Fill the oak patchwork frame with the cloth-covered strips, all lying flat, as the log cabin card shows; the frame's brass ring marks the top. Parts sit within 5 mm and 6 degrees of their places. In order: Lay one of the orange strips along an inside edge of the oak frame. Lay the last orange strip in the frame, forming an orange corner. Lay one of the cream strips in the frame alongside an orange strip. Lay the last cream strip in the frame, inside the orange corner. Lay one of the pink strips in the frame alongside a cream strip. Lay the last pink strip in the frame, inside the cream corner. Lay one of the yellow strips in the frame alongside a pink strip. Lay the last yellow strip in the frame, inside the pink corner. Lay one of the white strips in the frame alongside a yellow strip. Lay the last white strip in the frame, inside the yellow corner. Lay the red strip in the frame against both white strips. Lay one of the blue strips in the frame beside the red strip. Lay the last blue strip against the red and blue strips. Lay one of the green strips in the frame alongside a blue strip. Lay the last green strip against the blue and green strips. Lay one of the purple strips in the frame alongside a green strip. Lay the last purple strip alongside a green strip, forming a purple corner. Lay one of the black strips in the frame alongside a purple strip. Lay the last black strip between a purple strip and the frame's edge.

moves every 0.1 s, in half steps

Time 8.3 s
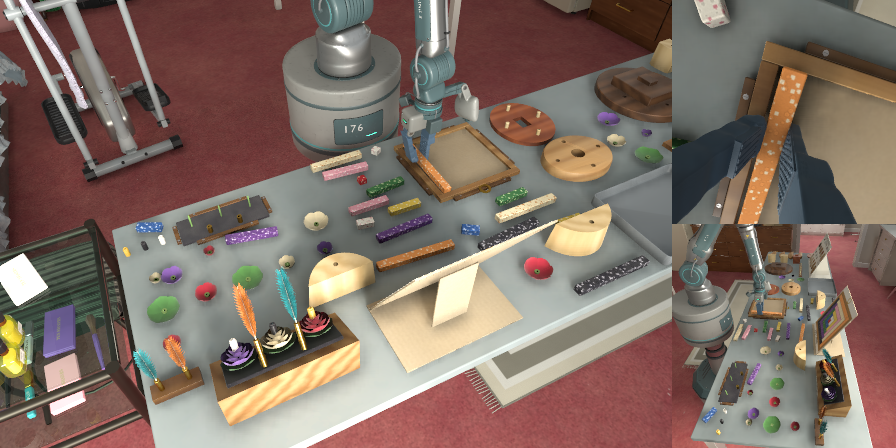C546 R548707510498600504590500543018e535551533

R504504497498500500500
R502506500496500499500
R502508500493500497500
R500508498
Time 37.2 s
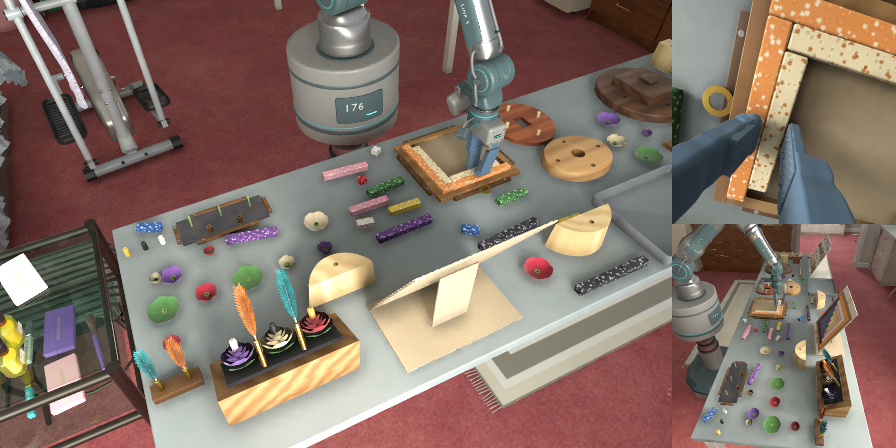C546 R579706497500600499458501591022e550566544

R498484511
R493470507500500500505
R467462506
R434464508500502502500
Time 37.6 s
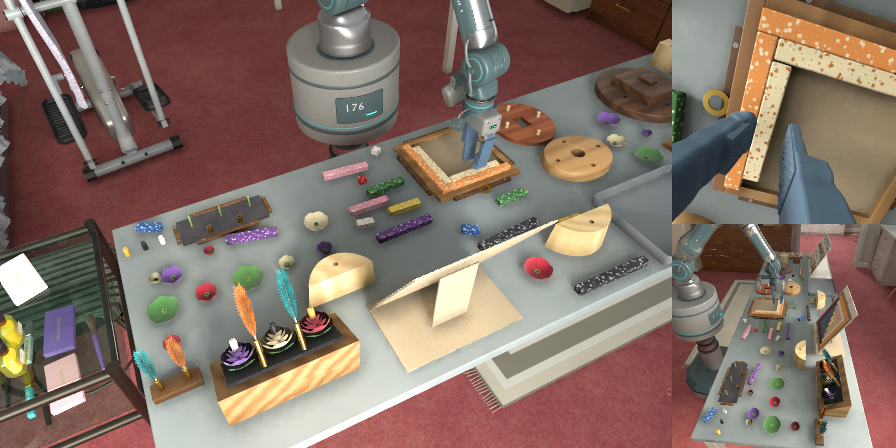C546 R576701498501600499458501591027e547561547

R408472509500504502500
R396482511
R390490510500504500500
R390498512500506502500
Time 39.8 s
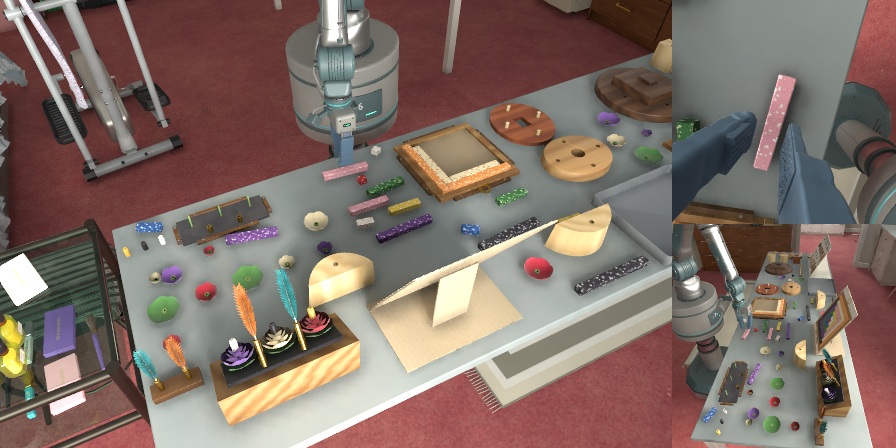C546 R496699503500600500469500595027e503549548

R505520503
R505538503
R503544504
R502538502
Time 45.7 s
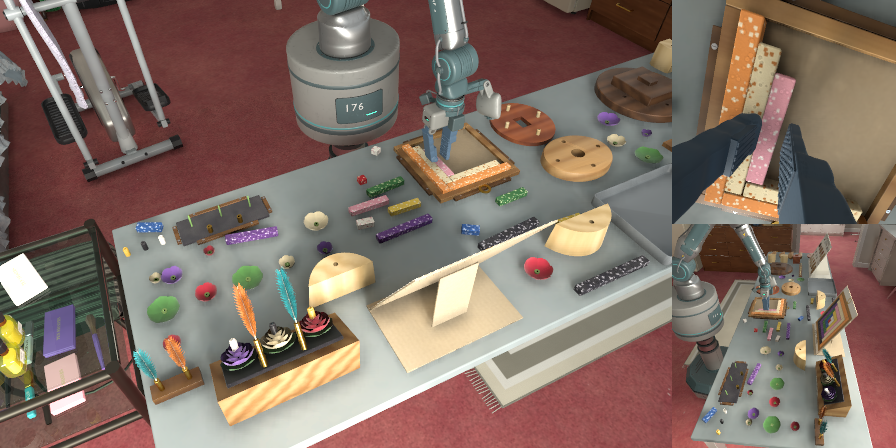C546 R560703506500600500590500543023e540557548

R458466473500462500500
R440474462500450500500
R435480455498444502500
R431488454498440502500
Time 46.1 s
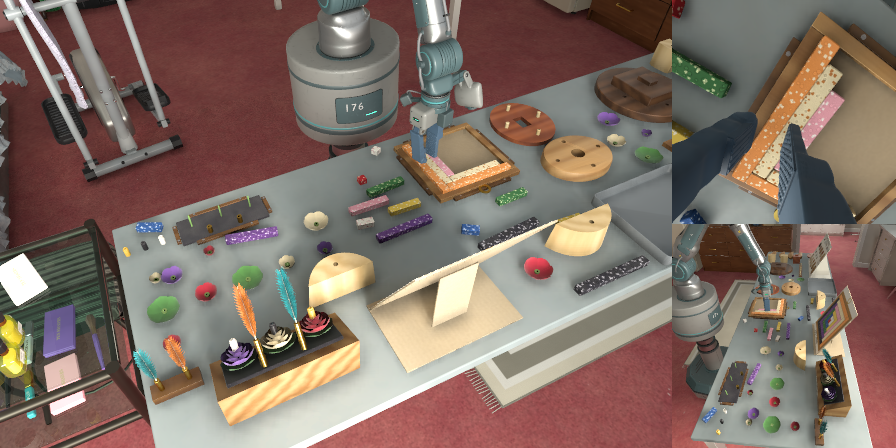C546 R549697498500600500571500570027e532554548

R431496454500438502500
R429500454500440502500
R431500454498440502500
R431502456498440502500
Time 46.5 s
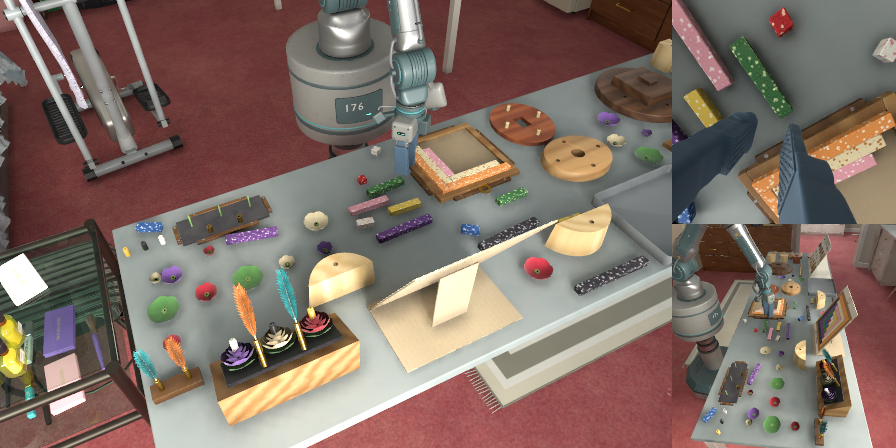C546 R534696488501600500534499594027e523555544

R431502454498438502500
R431506454498438502500
R431510456498440502500
R436514459498444502500
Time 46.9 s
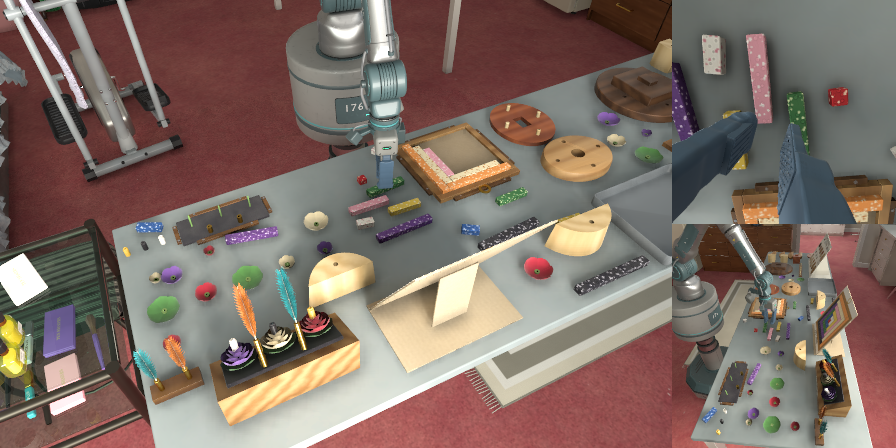C546 R520697478501600500490500600027e515558538

R442512462498450502500
R458510473498462502500
R472506483498476502500
R488504492498488502500
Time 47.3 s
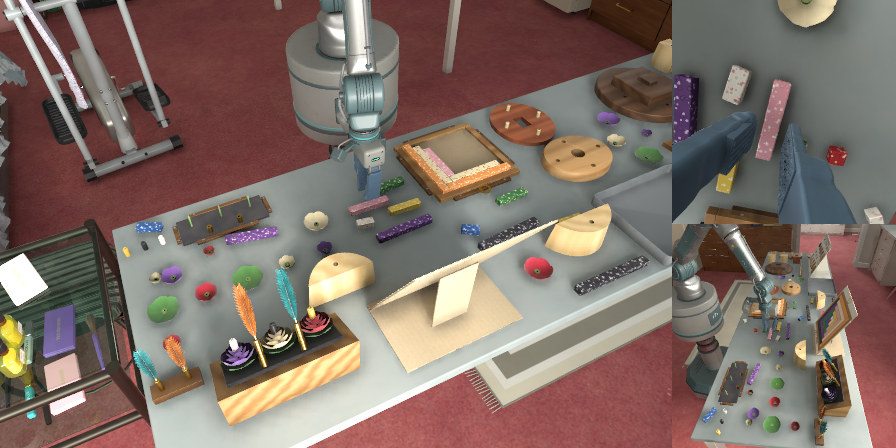C546 R510699471501600500462500593027e510561534

hold
R502502502
hold
R502504502
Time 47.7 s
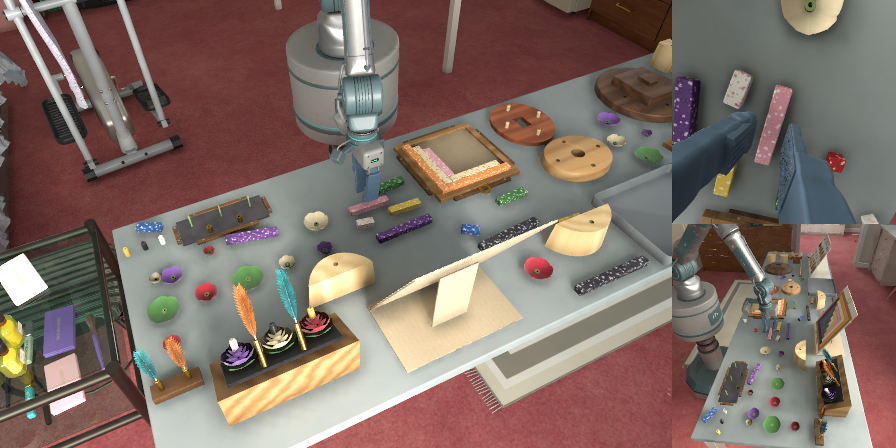C546 R509699471500600500461501592027e510561534

R500520502
R498536502
R498544502
R500540502
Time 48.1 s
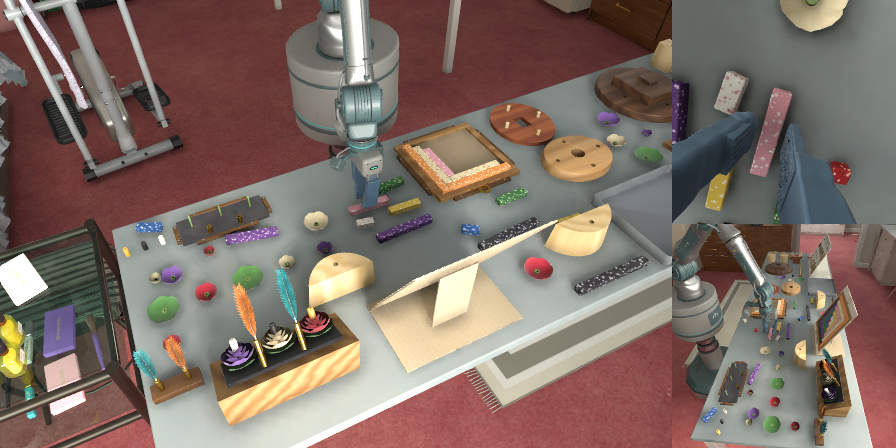C546 R509705471500600500461500592027e510565531

R502532502
R503524504
R502514502
hold
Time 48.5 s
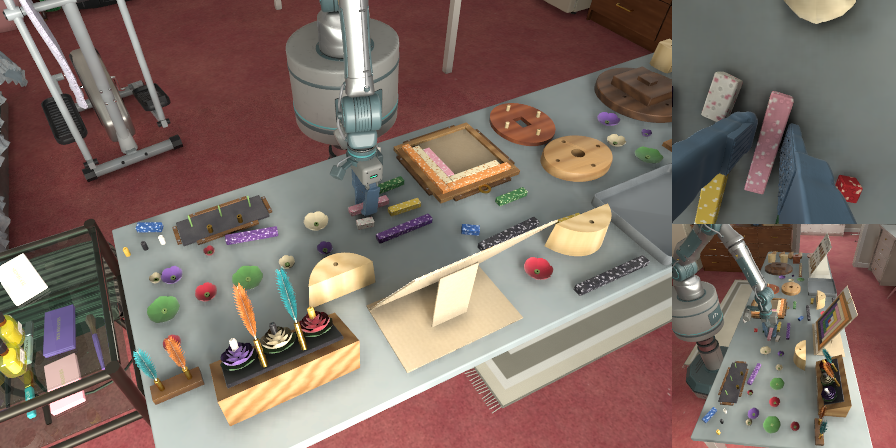C546 R509710471500600500461500592027e510568528

hold
R503500504500500500486
hold
hold
hold
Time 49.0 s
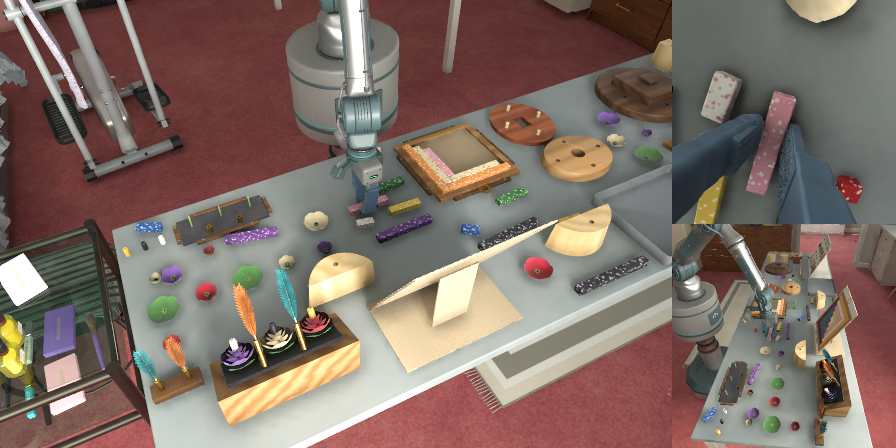C546 R509710471501600500461501592019e510568528

hold
hold
R502496502
R507472505
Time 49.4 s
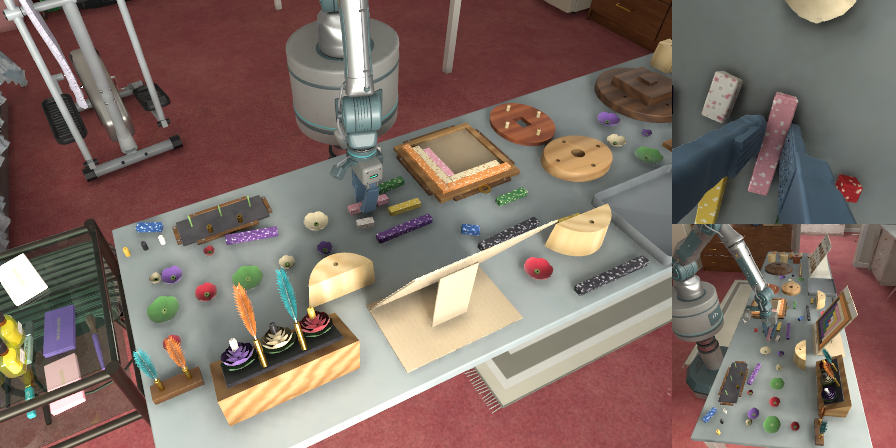C546 R509709471501600500461500592018e510568528

R516448509
R545440526
R575450541
R593464550500498502500
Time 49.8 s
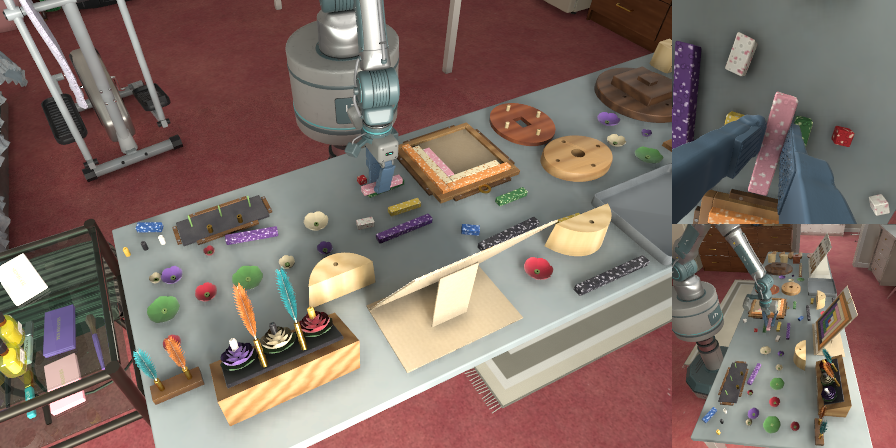C546 R520698477500600499461501592018e514559536

R597476551
R597490553502498500500
R599498553
R602502555502498498500
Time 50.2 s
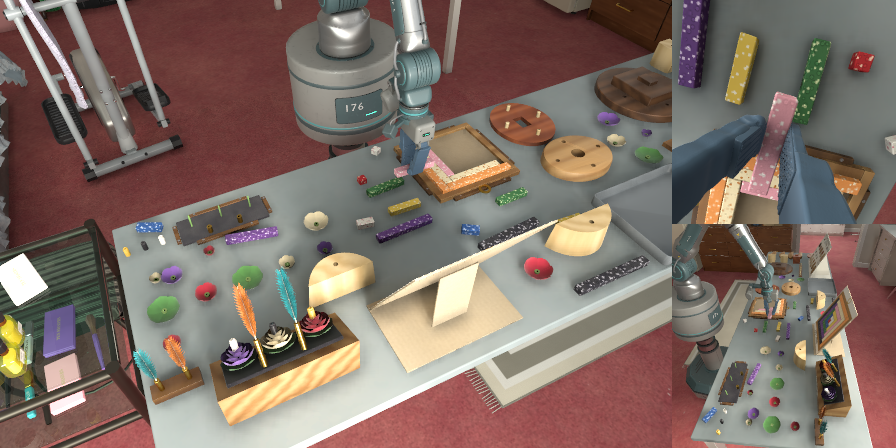C546 R537695486499600499460500592018e525555543

R602504555
R600508555502498498500
R597512553
R595520550502498500500
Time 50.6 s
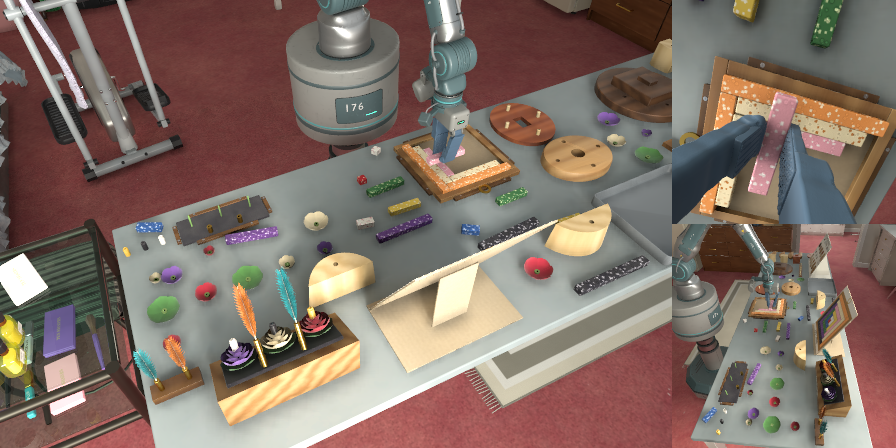C546 R559697499500600499458500591018e536555548

R586526545
R568524536502498498500
R545516524
R523508512
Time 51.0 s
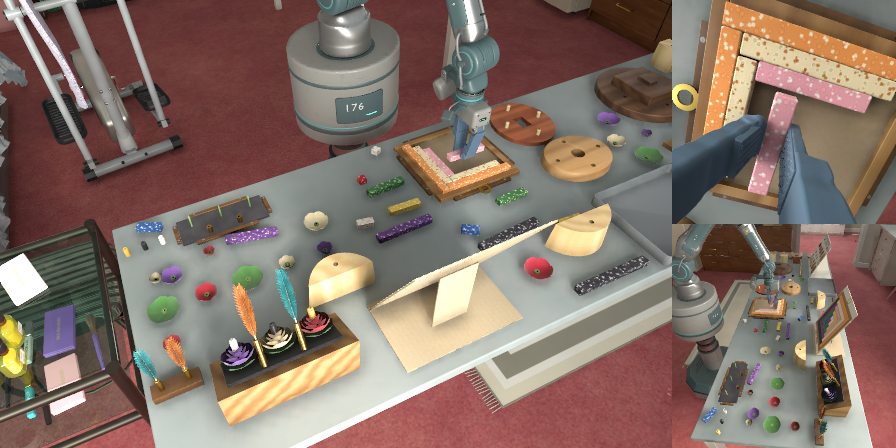C546 R571700506500600500457500590018e545558550

hold
hold
hold
R502516502
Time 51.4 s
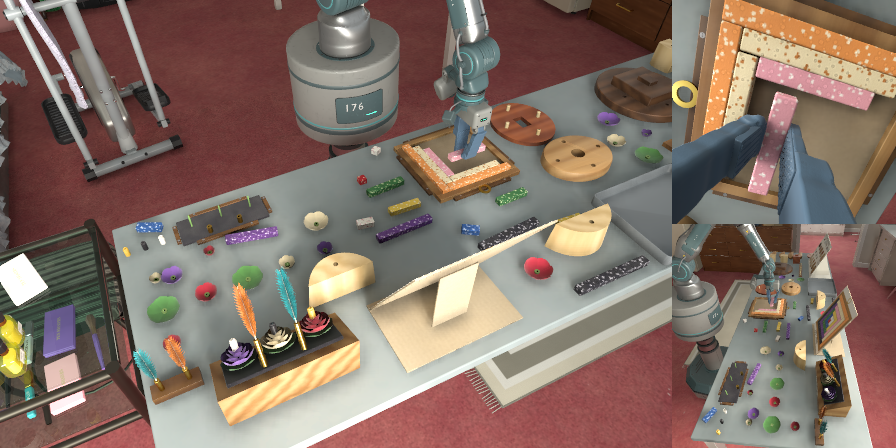C546 R572701506500600500457500590018e545558550

R502530500
R498538498
R493536497498500500500
R494526499
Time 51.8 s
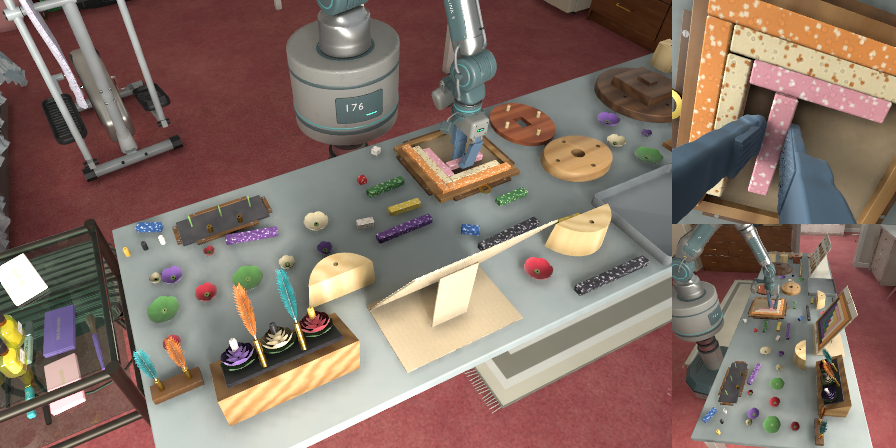C546 R571708505500600500457500591018e547562547

R498512500500500500510
R500506502500500500504
hold
hold
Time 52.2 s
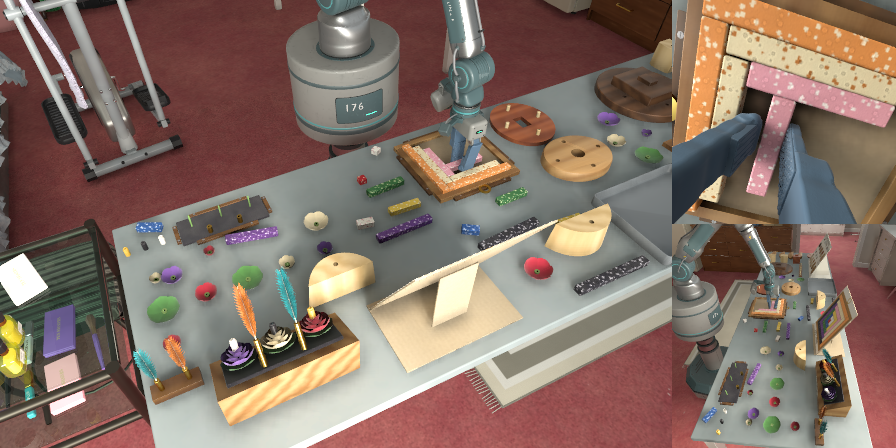C546 R570709505501600500458501591022e547563546

hold
R501498504
R501494504
R505490505
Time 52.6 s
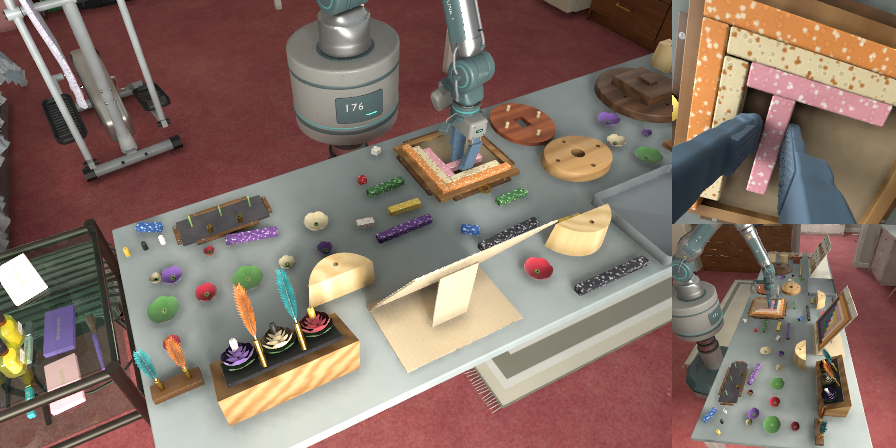C546 R570708505501600500458501591022e547563546

R511490504
R517494491
R518498476
R514502475
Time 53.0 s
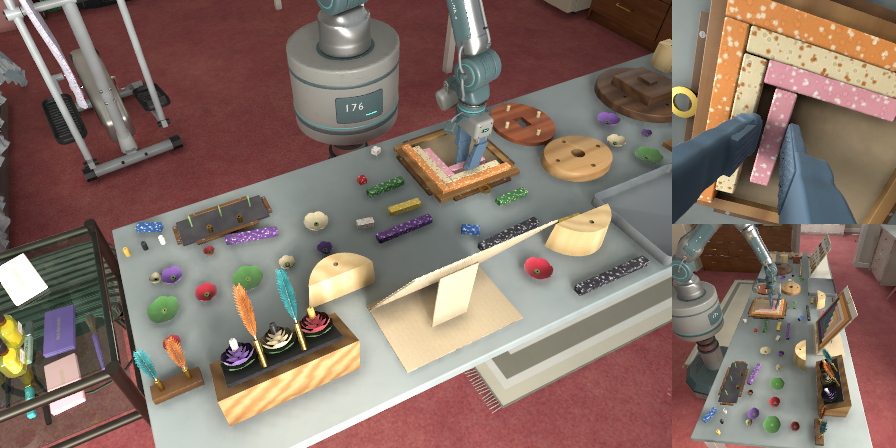C546 R573706502500600500458500591022e548563546

R509502482
R506502491
R505500495
R504502499
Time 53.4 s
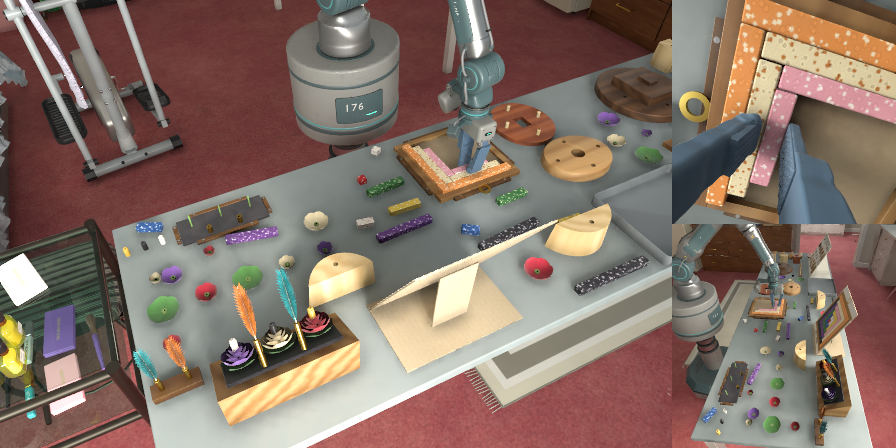C546 R574706500500600500457500591022e548564545

hold
hold
R501500506
R498498511
R498484511
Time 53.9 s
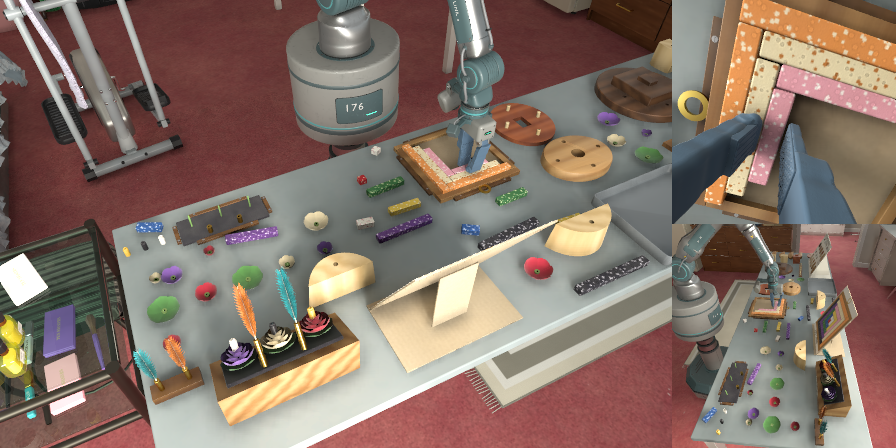C546 R574706501500600500458500591022e548564546

R495470505500500502505
R477464486
R453464466
R432472451500502500500
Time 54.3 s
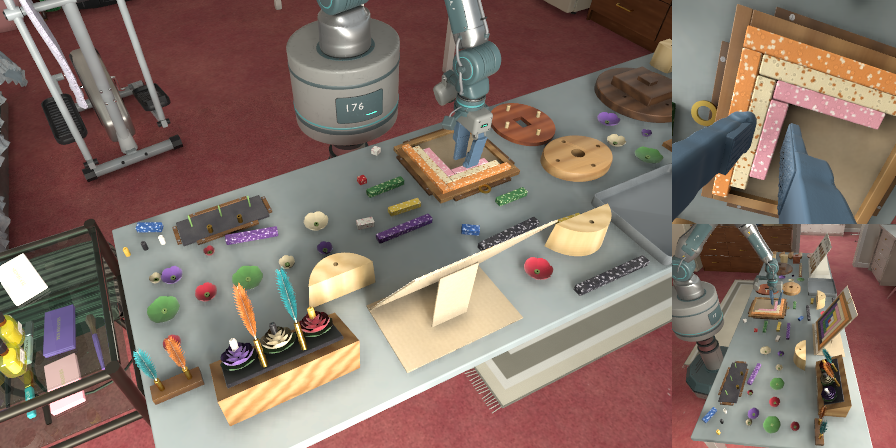C546 R569699498500600500457500590027e543559547

R423480445
R420490441500504500500
R420496441
R420504441498502502500
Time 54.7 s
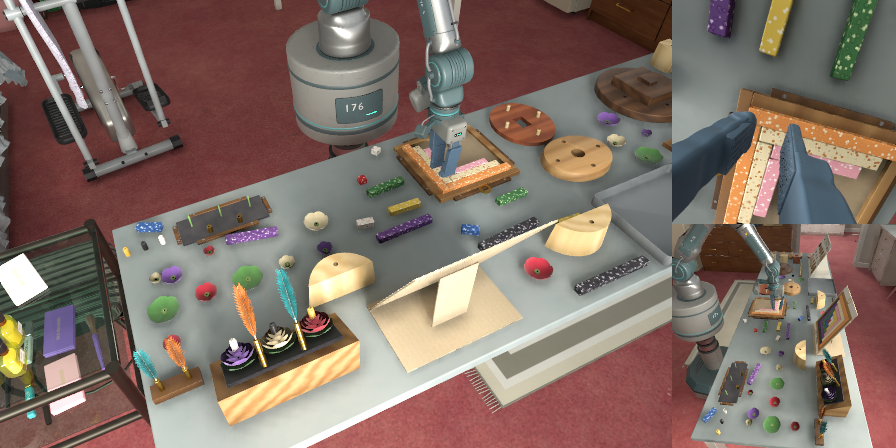C546 R552696485501600501459500591027e532559542

R422508441498502502500
R425514447
R432514451498502502500
R448512463498502502500
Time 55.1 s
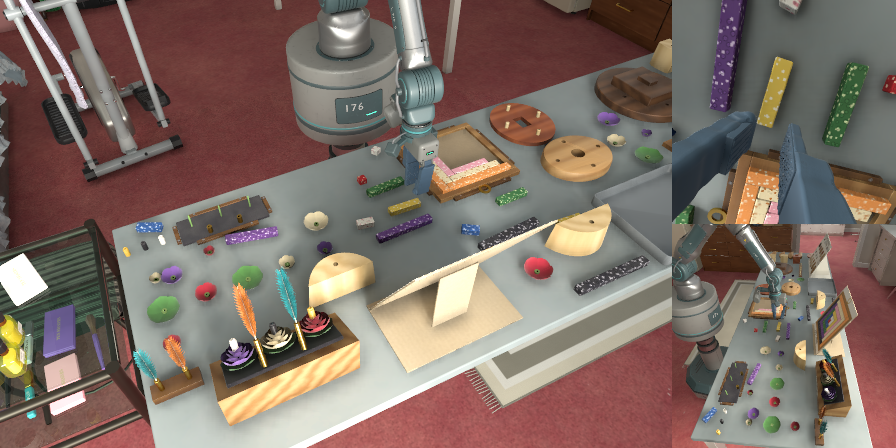C546 R536698473501600500460500592027e524562535

R467508476
R486506490
hold
hold
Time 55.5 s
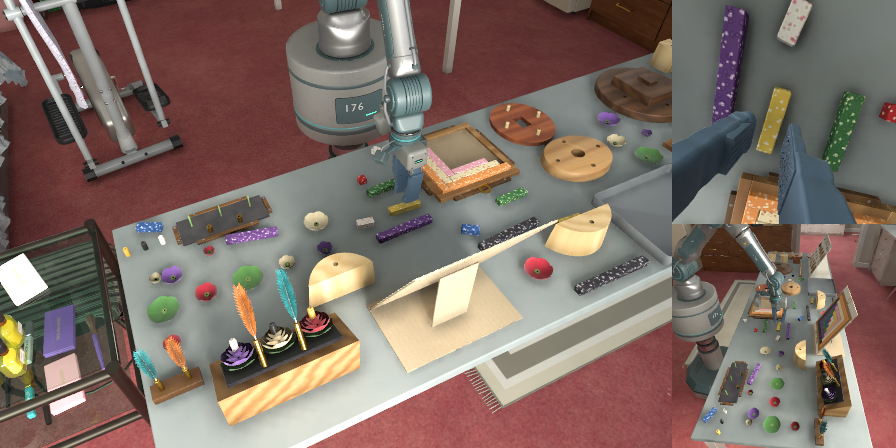C546 R532699470500600500461500592027e522564533

R502500502
hold
R502512502500502500500
R502530502
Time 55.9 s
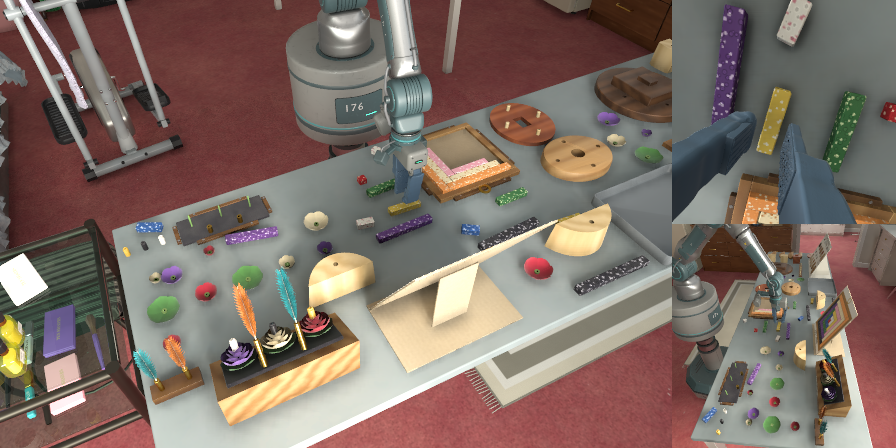C546 R532701470500600500461500592027e522564533

R502542502
R502542502
R502534502
R502528502
